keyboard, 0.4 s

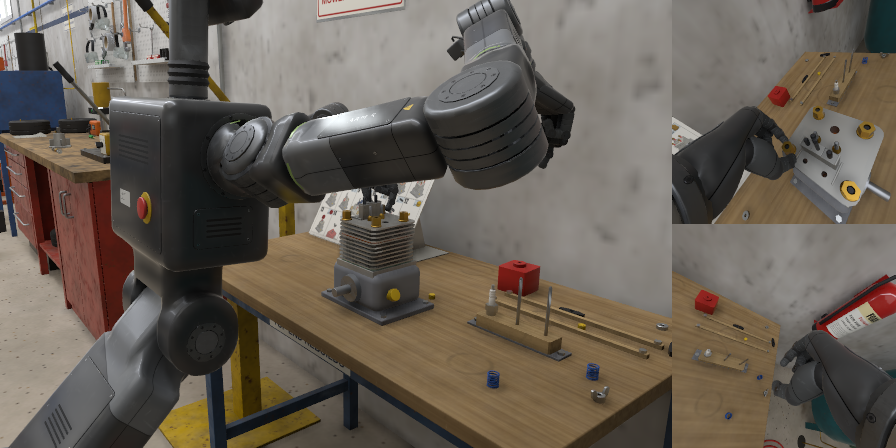R 302 120 870, 0 100 -1, 93 0 38, 14, tips 14 27 124, 15 68 125, 7 43 74, -10 40 66, -22 39 59. L 96 268 1234, 1 97 -25, -100 0 -6, 9, tips 17 -30 124, 15 -65 125, 7 -43 65, -9 -41 57, -22 -40 52. Base. Camera 1233, 0 24 97, 100 1 0

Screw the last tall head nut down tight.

R> s1 L> s1 q32 l1 z3 thumb -1 2 0 index 0 -1 -1 middle 0 0 5 ring 0 1 2 little 1 1 4
